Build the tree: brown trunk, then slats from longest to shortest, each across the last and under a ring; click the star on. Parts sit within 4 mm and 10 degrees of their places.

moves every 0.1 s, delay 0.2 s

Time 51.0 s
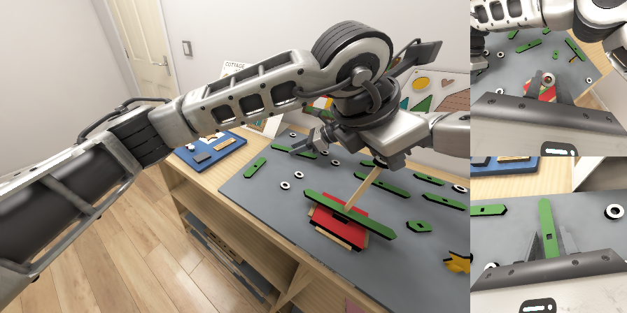C539 R557592375437571531545500589042e598527291 L569543302571570507510500401027e463531303 E501539

R501500500500500500460 L500515500
R500500500500500500460 L500531500
R500500500500500500475 L500541500
L500545500
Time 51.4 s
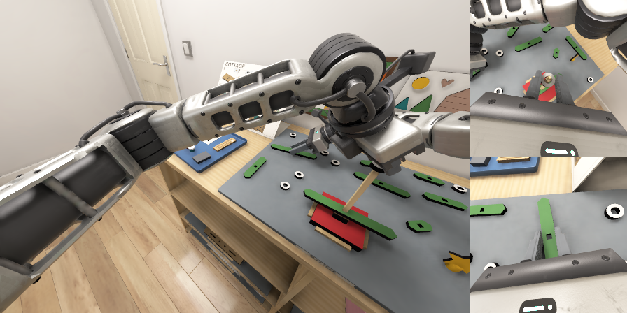C539 R557592375437571531545500589025e598527291 L569547302570571507510500401027e463532303 E501539

L500547500
L500545500
L500538500
L500531500
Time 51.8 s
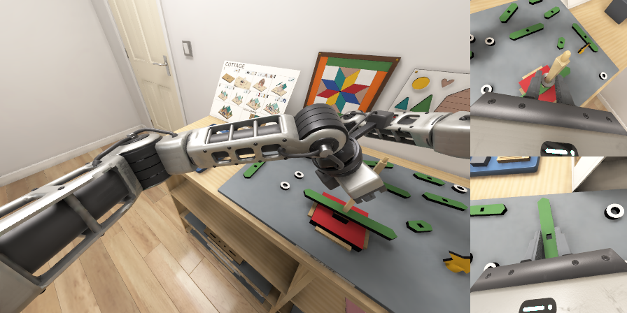C539 R557592375437571531545500590025e598527291 L569567302570571507510500401027e460543303 E501539

L499523500
L499516500
L500508500
hold
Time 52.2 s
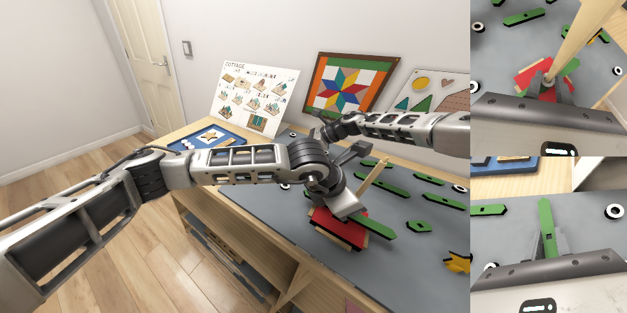C539 R557592375437571531545500590025e598527291 L568579302571570507510500400027e458551301 E501539

L500500500
hold
R500499500 L500500500500500500517
R500494500500504500500
R499488500500508500500
R497484499500511500500
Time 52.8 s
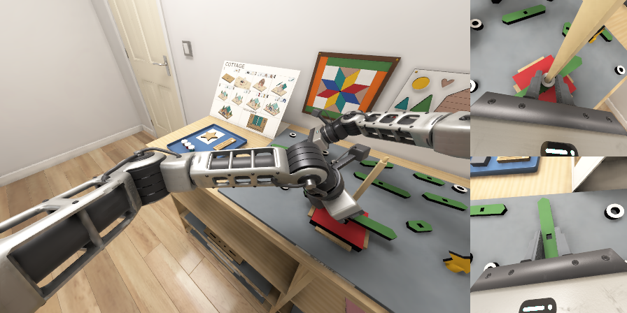C539 R557592375437571531545500590025e598527291 L569581302571570507510500401027e458552301 E501539

R496481498500514500500e512481489 L498499500
R494480496500516500500e512479487 L489494503
R493480496500516500500e506476490 L479489508500501500500
R493482496500514500500e501475492 L471490519
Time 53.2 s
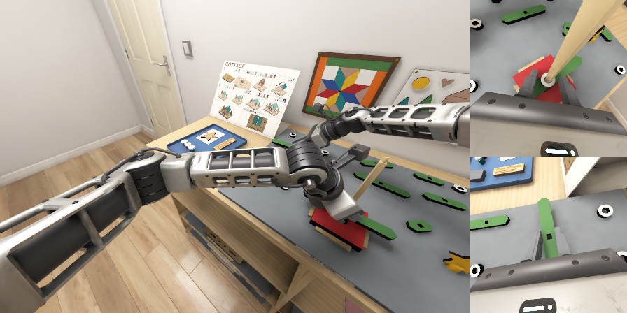C539 R555585375443571541559500581025e603520287 L568581302571571507510500401044e458552301 E501539

R494484497500513500500e497476495 L467494530500502500500
R496487498499510500500e495479497 L468498537
R497490498499507500500e495484498 L470499541500502500500
R499496499500504500500 L470499542
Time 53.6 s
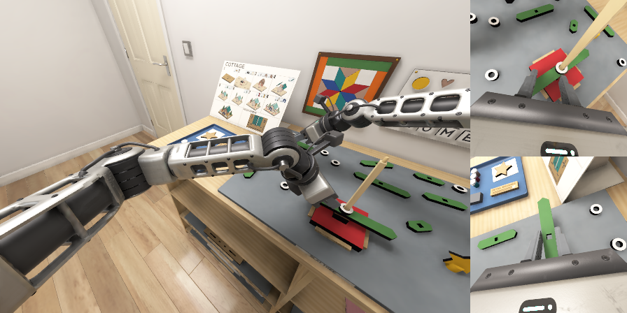C539 R553577373453570553575500566025e604509283 L557577310571570506508500400044e447550303 E501539

R500499500 L470497541500502500500
L470496541
L470496541500502501500
L471497539
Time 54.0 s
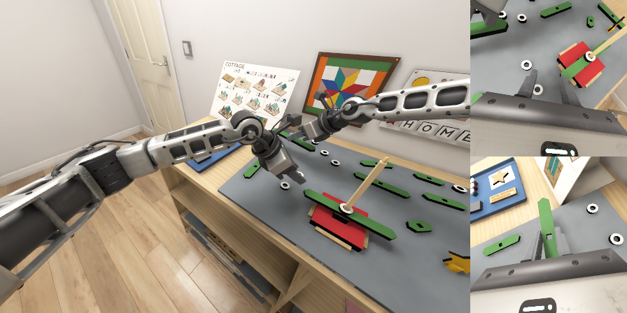C539 R552575373457571556579500561025e602505282 L543576328571570504506500400044e437549302 E501539

L474499536500501500500
L479499528
L486499520500501500500
L493499510
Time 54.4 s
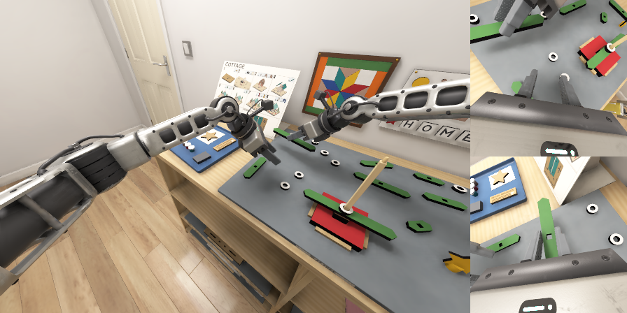C539 R552575373457571556579500561025e602505282 L531575345571571502503500400044e434548302 E501539

L498500503
hold
hold
B500500499
B500500491
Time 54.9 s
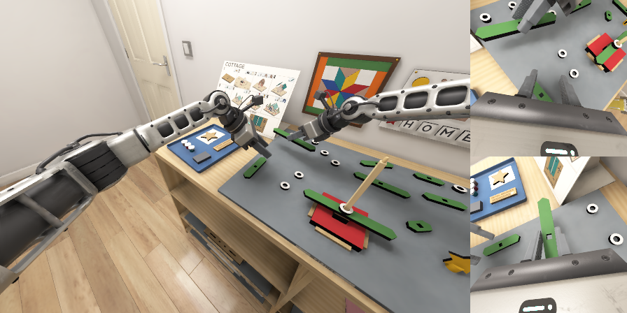C539 R552575373457571556579500561025e602505282 L527575351571571501502500400044e434547303 E501539

B500500477
R501500499 B500500461
R502500499 L502500499 B500500447
R502500500500501500500 B500500437
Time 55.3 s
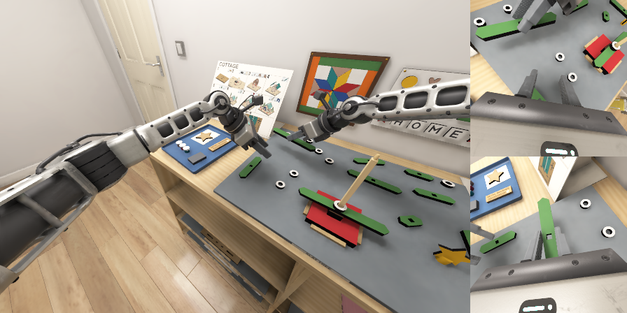C539 R552575373457571556579500561025e602505284 L527575351571571501503500400044e433547302 E501539

R501500500 L502500500 B500500432
B500500432
B500500436
B500500444
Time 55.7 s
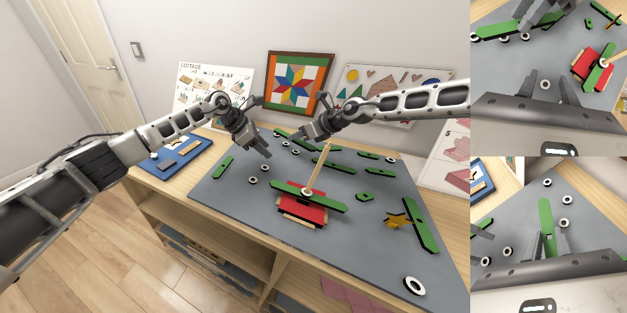C539 R553575372457571556580500560025e601505285 L527575350571571501502499400044e432547301 E501539

B500500455
R499500500 L498499500 B500500469
B500500486
R498500501 L498500501
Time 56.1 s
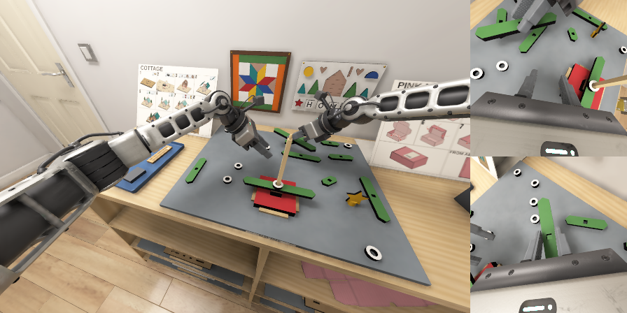C539 R552575372457571556580500560025e602505283 L527575351570571501502500400044e434547302 E501539

hold
hold
hold
hold
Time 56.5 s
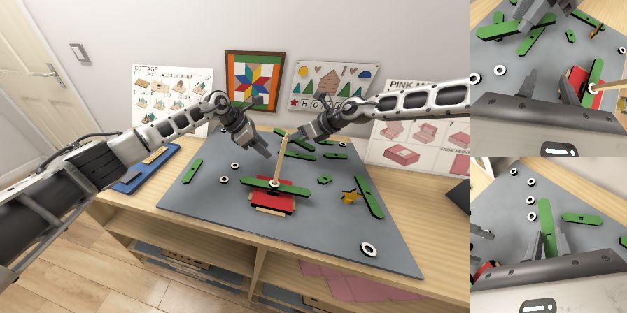C539 R552575373458571556580500560025e602505282 L527575351571571501503500400044e435547303 E501539

hold
R497493493500504500500e497486496 L491504500
R495486485500508500500e496475490 L483508501500501500500
R492483482500509500500e499477487 L479508501
R492485482499509500500e503486488 L479509501500501500500
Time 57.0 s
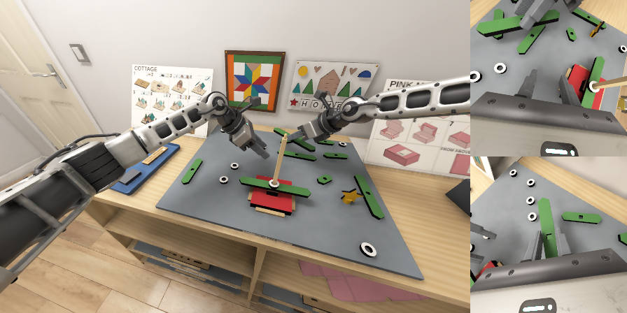C539 R551573371460571558582500557025e601503281 L524576351570571501503500400044e433547302 E501539

R493485483499509500500e503487488 L480509502
R493484483500510500500e501487489 L480509501500501500500
R490480477500513500500e506491487 L475510501
R487474471500516500500e511498486 L470512502500501500500
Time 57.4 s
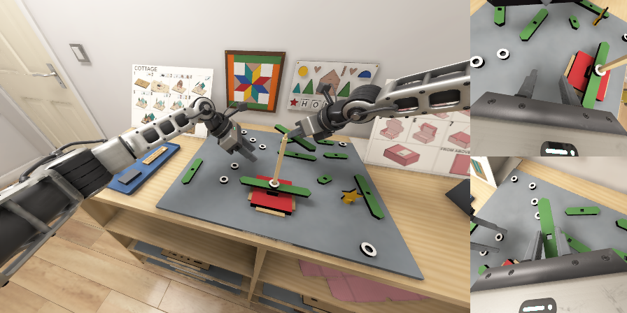C539 R548566363468571563589500546025e602494276 L515580351571571501501500400044e427550300 E501539

R487469468500518500500e511502489 L472512502
R488466468500518500500e507502493 L479510502500501500500
R489465469500518500500e502499498 L489505501
R489465469500517501500e493490499 L496502500
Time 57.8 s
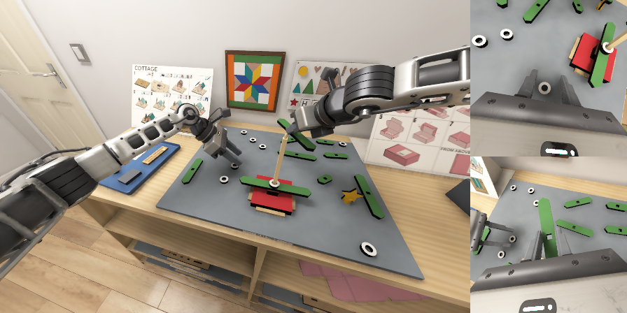C539 R543554350484571569597499523025e606492271 L503585352571571500500500400044e420552297 E501539

R487468468500517500500e482476498
R485471467499518500500e473469498 L500500500
R481480469499518500500e467470501
R478490472499517500500e462473504
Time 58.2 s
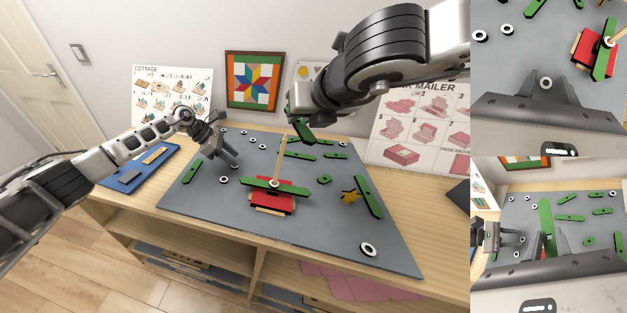C539 R538539336502570571600500497025e603488269 L502586352571571499499500400044e418553296 E501539

R480501478499513500500e465481507
R485508484499509500500e474489507
R492513492e484496507
R497515498
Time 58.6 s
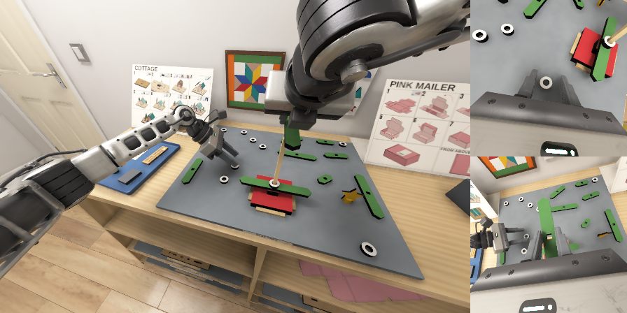C539 R529535325518570569597500475025e588476271 L502585352571571499499500400044e418553297 E501539

R500511500
R500505500
hold
hold
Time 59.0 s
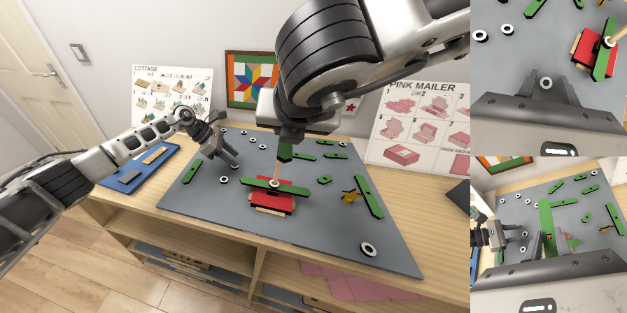C539 R528541324519571568596500473025e583476273 L502586352571571499499500400044e418553296 E501539

L500509500
R501501499 L500517500
R501504499 L500517500
R500507500 L499511500
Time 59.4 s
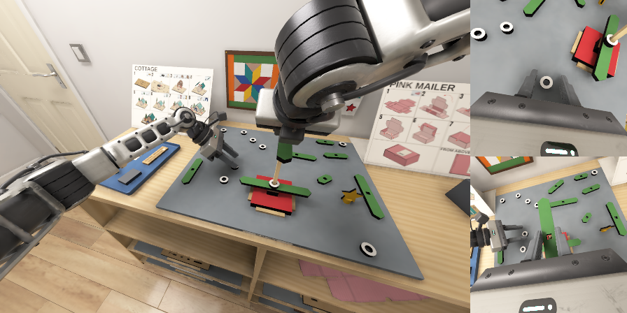C539 R528541324519571568596500473025e583476273 L502588352571571499499500400044e418554296 E501539

L499505500
hold
L500500500
hold
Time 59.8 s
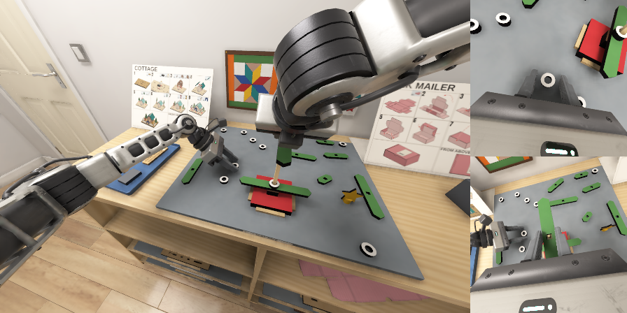C539 R528543324519571568596499473025e583476274 L501592352571571499499500400044e419556296 E501539

R500503500 L500500500500500500460
R500519500 L500500500500500500460
R500538500 L500500500500500500465
R500550500e485516524
R500553500e482519526
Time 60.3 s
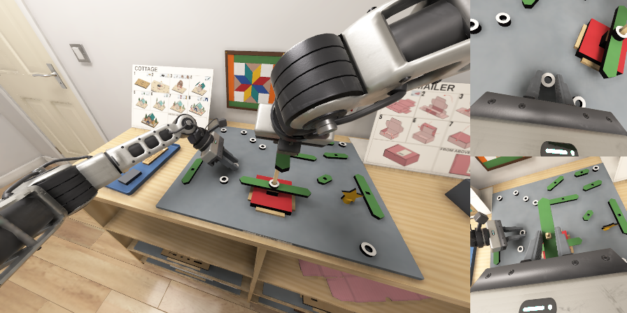C539 R528548324519571568596499473025e582478276 L501592352571571499499500400027e419556296 E501539

R500549499e483522525
R500543499500500501500e485523521
R500532500
R500522500
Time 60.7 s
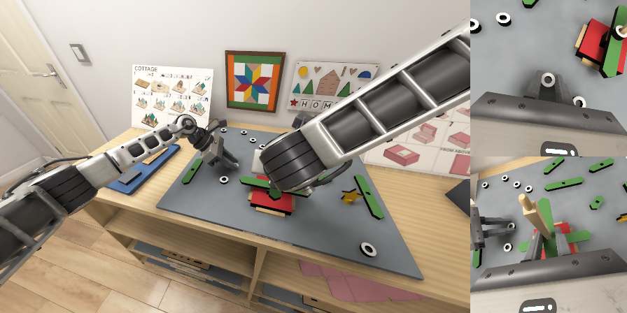C539 R528570323519571568596499473025e575486287 L501592352571571499499500400027e419556296 E501539

R500511500
hold
hold
R500500500500500500514 L502488498
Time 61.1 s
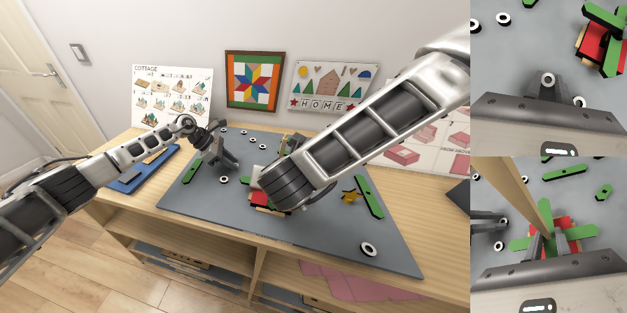C539 R528578324519571568596500473025e572492292 L501592352571571499499500400027e418556296 E501539

L504475496
L509465490
R500499498 L514461484
R498494491499500500500 L517458480
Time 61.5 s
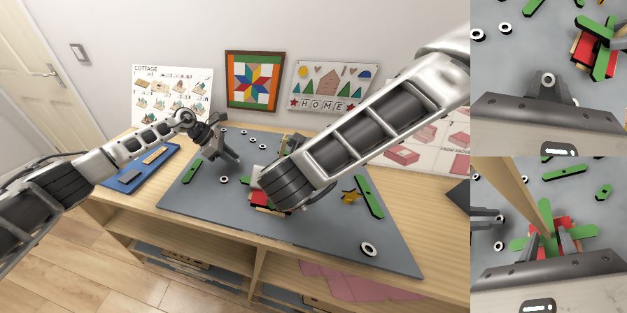C539 R528578324519571568596500473039e572492292 L503585351571571500500500400027e418554296 E501539

R498488484498501500500 L518458479
R503485479496501501500 L516457480
R510486477493502502500e519486485 L515456482
R525493485491503503500e534492481 L515455483
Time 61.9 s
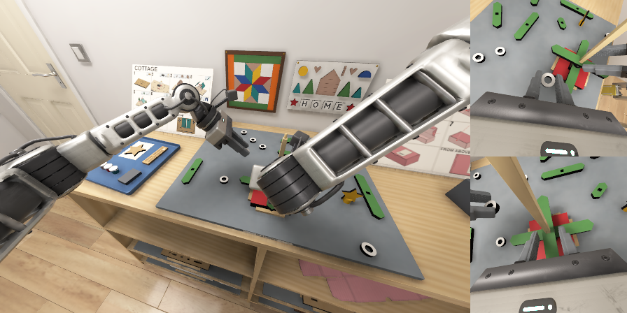C539 R528575319519572566596500472039e572490291 L510567343571571500500500400027e417547298 E501539

R539501495491503503500e550502477 L515456482
R548505505492503503500e561517474 L516457482
R550505512494503502500e567534472 L518460480
R552503516496502501500e565544467 L523470477
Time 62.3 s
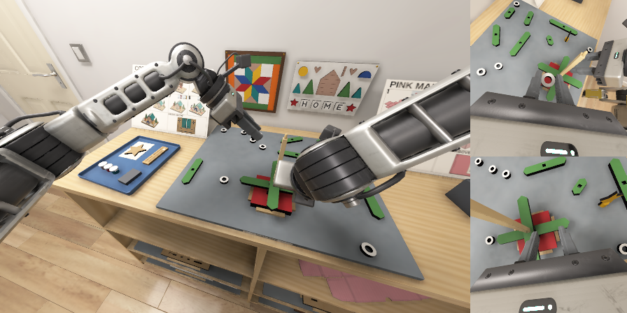C539 R540573314518581556595500469039e587488283 L516547335571571500500500400027e420537301 E501539

R553500517497502500500e557547462 L526482475
R553500517498501500500e546546459 L522494479
R554503516498501500500e534539459 L515503486
R554508512498501500500 L508511493
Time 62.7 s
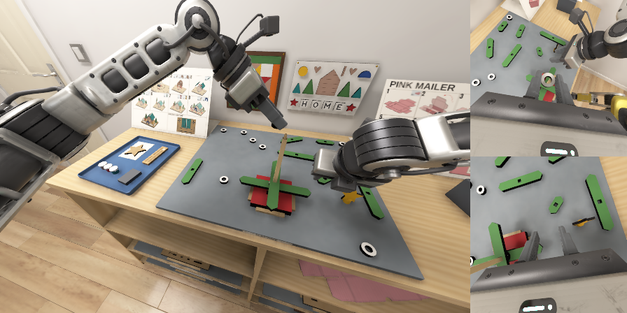C539 R563574321518585550594500466039e614505268 L526536325571571500499500400027e425529303 E501539

R552512508499501500500 L502514498
R548517503499501500500 L500510500
R543521498499501500500
R534520495499501500500
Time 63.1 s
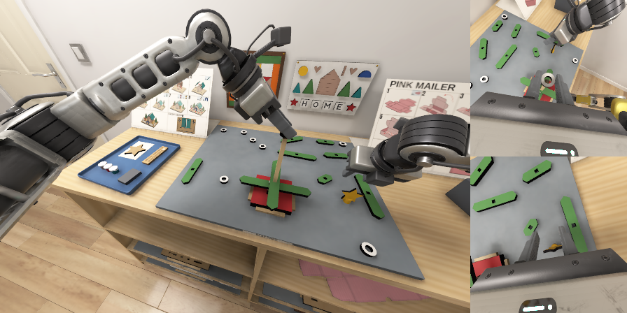C539 R586578325518586548593500464039e626519251 L529540322571571499499500400027e427530303 E501539

R523515494
R511508496
R503503499
hold
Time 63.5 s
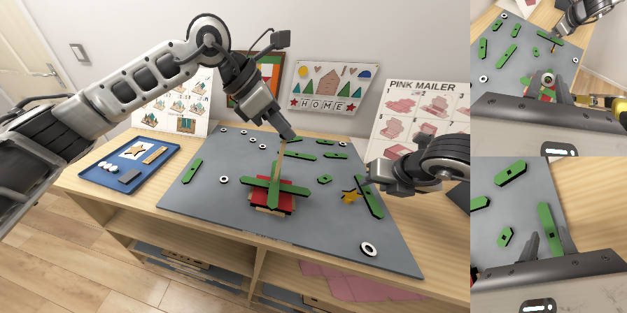C539 R599585323518587546593500463039e629527239 L529540322571571499499500400027e427531303 E501539

hold
R500508501500493500500
R500516501500486500500 L499502500
R500516500500490500500 L499505500
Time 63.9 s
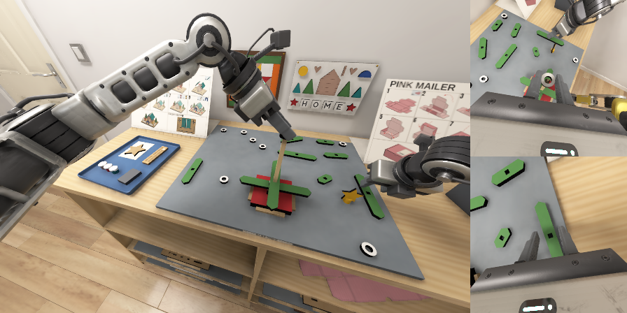C539 R599586323518586547594500465039e630527239 L529540322571571499499500400027e427531303 E501539

R499510500 L500507500
R499505500 L500505500
hold
hold
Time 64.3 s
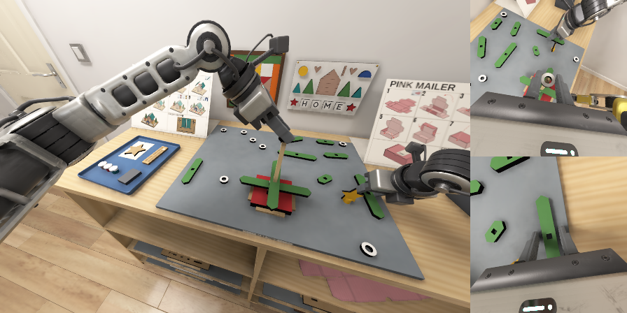C539 R599592323512587548597500476039e630529237 L529543322571571499499500400027e427532303 E501539

R500500500500500500461 L500518500
L500537501
L500548501
L500551500
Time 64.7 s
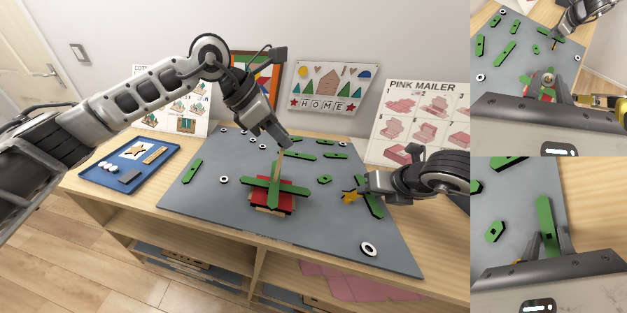C539 R599592323512587549597500476025e630529237 L529548322571571499499500400027e426534303 E501539

L500547499
L500539499
L499529500
L499521500
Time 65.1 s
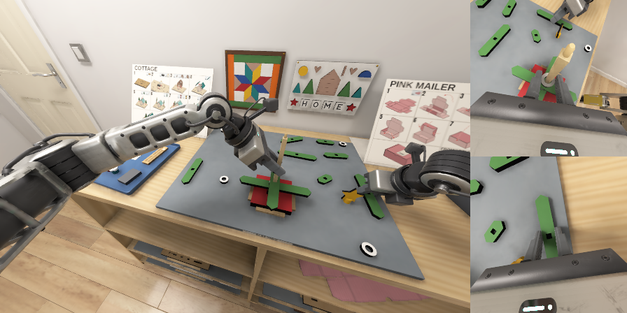C539 R599592323512587549597500476025e630529237 L529569322571571499499500400027e424545301 E501539

L500510500
L500503500
hold
L500500500
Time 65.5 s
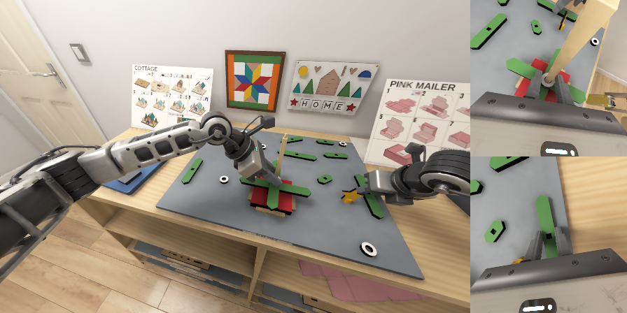C539 R599592323512587549597500476025e630529237 L529576322571571499499500400027e423550299 E501539

R500498500500499500500 L500500500500501500517
R500486500500495500500
R498473501500492500500
R495461501500487500500
R491455500500484500500 L499499501500499500500
R486455500500482500500 L491496502500497500500
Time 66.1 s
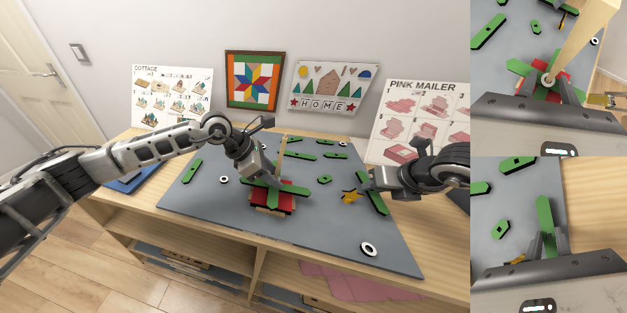C539 R599586323509587549598500482025e630530235 L529576322571571499498500400044e423550299 E501539

R481460501500481500500 L482492505500495500500
R476467501500481500500 L477492514500491500500
R471473501500481500500 L479495523500488500500
R466478501499482500500 L489503534500486500500
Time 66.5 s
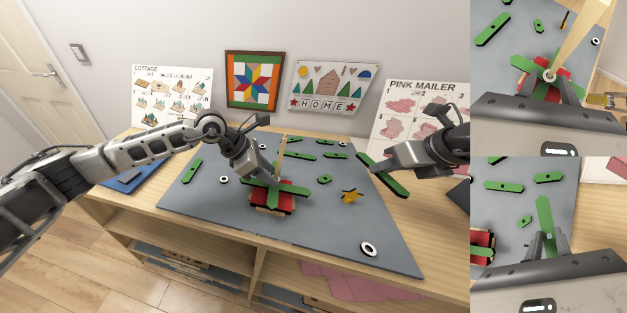C539 R593567324496586550600500509025e630529233 L525574323571571502503500400044e419549298 E501539

R463482502499482500500 L500510543500485500500
R461485502500481501500 L507512547500485500500
R460484501500481501500 L508511547500484500500
R461481500500481500500 L509510547500483500500
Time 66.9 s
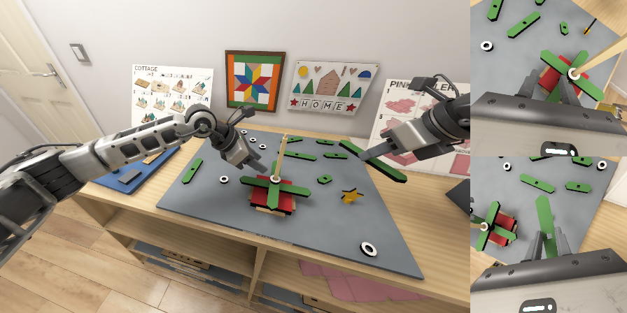C539 R579557324483587546593499536025e629523241 L520575337569571516523500403044e418549298 E501539

R462478501500481500500 L510510547500483500500
R464477501500482501500 L511510547501484500500
R465476500500482501500 L511510546501484500500
R465477499500481500500e486480522 L511509544500485500500
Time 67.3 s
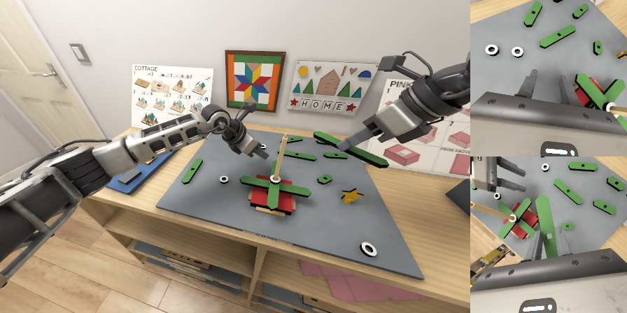C539 R562549324470587539579500561025e626516251 L524580358563571532546499411044e429549301 E501539

R465478499500481500500 L510509540500486500500
R464482499500482500500 L508507532501489500500
R464487498500482501500 L506505523501492500500
R465493497500482501500 L504502513501495500500
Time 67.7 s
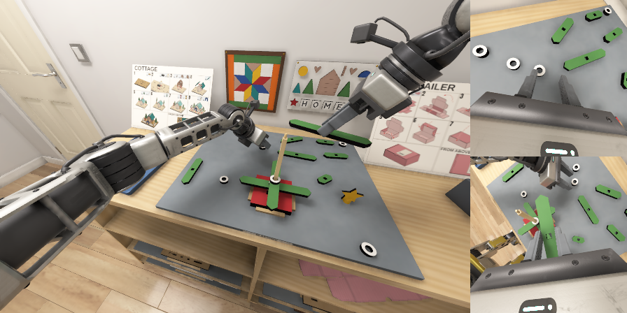C539 R546539324460587529558500581025e620508261 L528584377555571545564499423044e445547303 E501539

R468498496501483500500
R475504497501487500500
R482509498500492501500
R491513499500496501500e497501504
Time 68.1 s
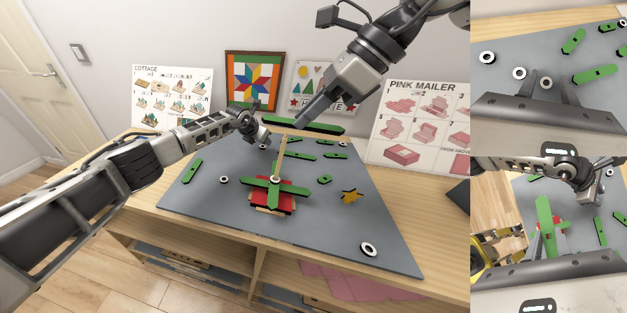C539 R531535323454587517535500594025e612504271 L530586383551571549570500429044e453546303 E501539

R498514500 L500500500
R501509500500500500500
hold
R500500500
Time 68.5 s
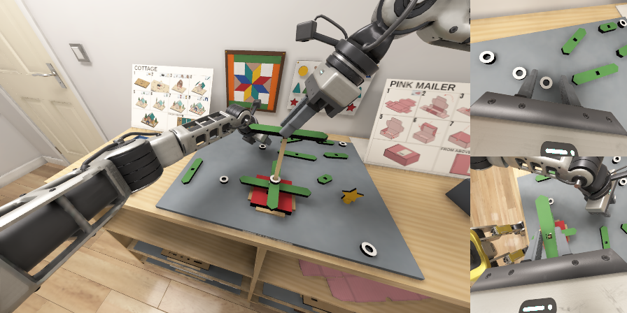C539 R526540322452586514527500596025e610505274 L530586383551571550570500429044e453546303 E501539

hold
L500501500
R500500500 L500509500
R500502500 L500516499
R500505500 L500516499
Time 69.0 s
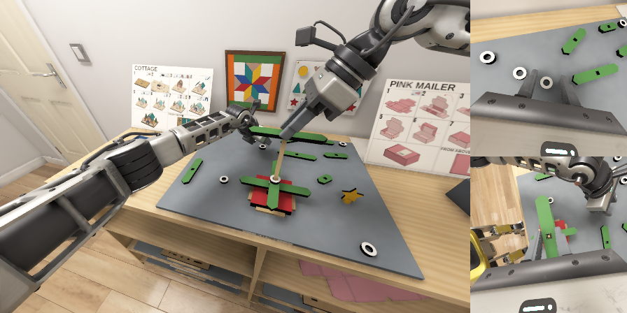C539 R526541322452587514527500596025e611505274 L530586383551570550570500429044e452546303 E501539

R500507500 L500510500
R500505500 L500505500
L500502500
hold
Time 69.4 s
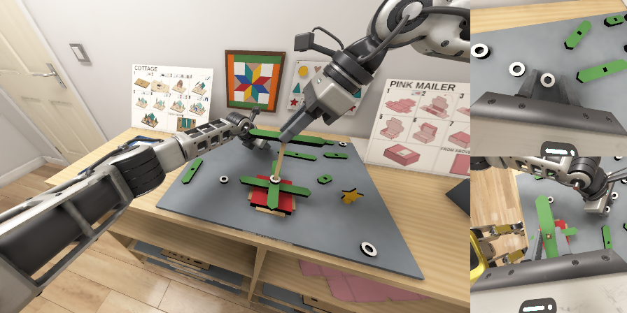C539 R526543322452587513527500596025e611506274 L530592383551571550570500429044e453549302 E501539

hold
R500517500 L500500500500500500460
R500535500 L500500500500500500460
R500545500 L500500501500500500468
R500548500
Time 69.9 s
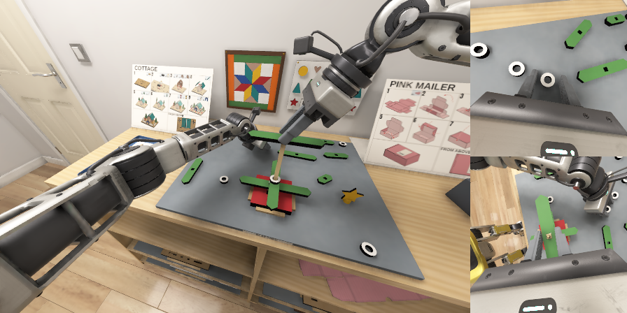C539 R526546322452587514527500596025e611507274 L530592383551571550570500429032e453549302 E501539

R500544500e502513503 L500500500
R500536500e500509503
R500526499
R500518499
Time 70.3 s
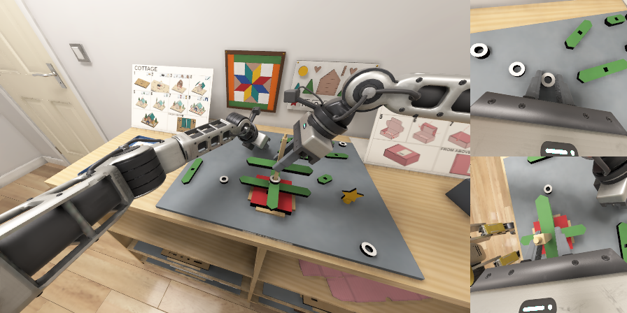C539 R526566322452587513527500596025e613514275 L530592383551571550570500429027e453549302 E501539

R501509500
hold
R500500500
hold
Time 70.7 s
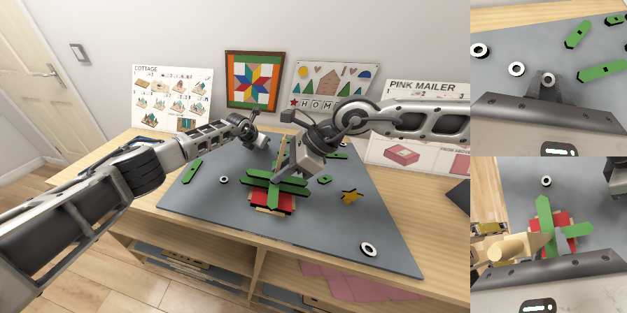C539 R526574322452587514527500596025e613517276 L530592383551571550570500429027e453549302 E501539

R500500500500500500517
hold
hold
hold
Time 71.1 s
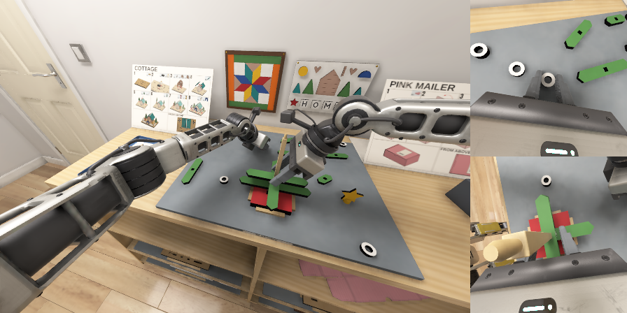C539 R526574322452587514527500596042e613517276 L530592383551571550570500429027e453549302 E501539

L500498499
L500489495
R501499500 L499478489
R510492499 L499470479
R520485499 L498466471
